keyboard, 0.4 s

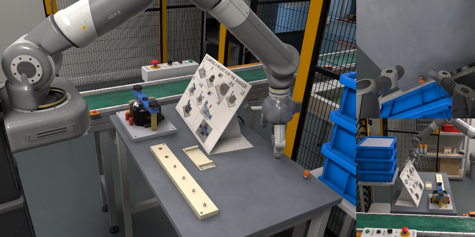R 319 553 874, 10 99 -2, 15 1 99, 44, tips 0 -35 176, 30 124 157, 0 32 178, -30 125 157. Camera 1489, 0 46 89, 100 -1 0

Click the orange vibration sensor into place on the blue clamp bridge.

> d79 f19 w8 q11 l1
